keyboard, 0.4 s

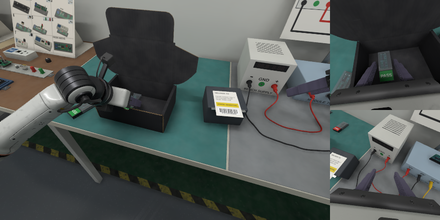R 419 300 374, -8 79 61, 99 0 12, 68. L -132 390 425, 20 75 63, 95 0 -30, 64. Base. Head 6 46. Camera 411, 0 71 70, 100 0 0

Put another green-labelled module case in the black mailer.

L> a5 r52 s17
